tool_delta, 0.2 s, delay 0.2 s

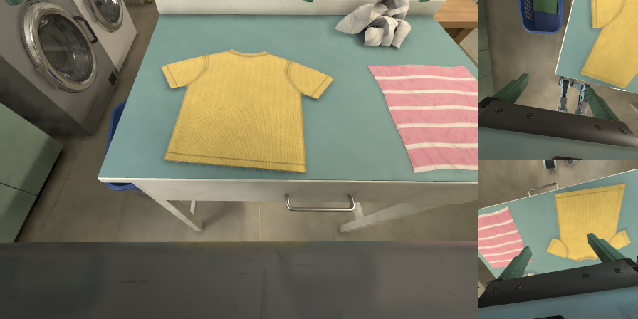R 132 89 249, 0 100 0, -100 0 0, 110. L -265 78 216, 0 100 0, 100 0 0, 110. Base. Head 0 62. Camera 1131, 0 88 47, 100 0 0

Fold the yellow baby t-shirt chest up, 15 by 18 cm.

R506540508500500501491 L536513510500500501490 B500500500
